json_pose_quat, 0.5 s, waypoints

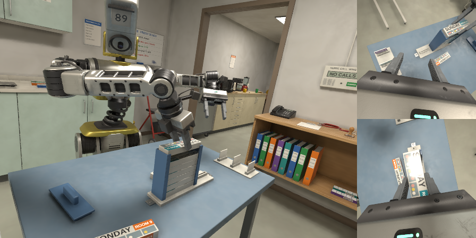R 535 36 1012, -8 49 -87, 99 17 0, 41. L 431 280 1066, 61 -33 -72, -47 -88 1, 66. Base. Camera 989 -334 1232, -77 59 -24, 57 81 13
{"right": {"position": [0.535, 0.036, 1.012], "rotation": [0.196, -0.624, -0.738, -0.166], "gripper": 0.041}, "left": {"position": [0.431, 0.280, 1.066], "rotation": [0.093, 0.900, -0.222, 0.364], "gripper": 0.066}, "base": [0.000, 0.000, 0.000]}

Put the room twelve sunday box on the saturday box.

{"right": {"position": [0.535, 0.036, 0.993], "rotation": [0.196, -0.624, -0.738, -0.167], "gripper": 0.034}, "left": {"position": [0.431, 0.280, 1.067]}}
